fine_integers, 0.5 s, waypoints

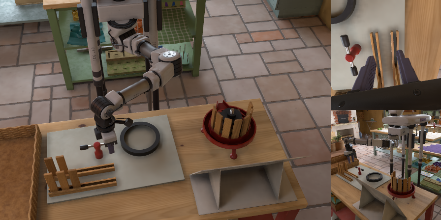R 778 -111 234, -1 1 -100, 98 18 0, 36. Base. Camera 1698 -50 1439, -66 11 -74, 16 99 0
77795,-11090,23436,-19981,-24091,-84,3614,0,0,0

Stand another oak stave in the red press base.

81377,-26173,20708,-21759,-22560,-162,3614,-9,-6,1
